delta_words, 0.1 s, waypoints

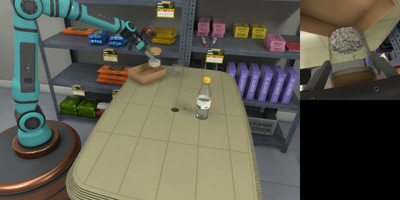R 21 533 1407, 71 70 -5, 7 0 100, 83. Camera 1405, 0 53 85, 100 0 0

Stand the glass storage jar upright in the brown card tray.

R away 9 tipaway 0 close 9
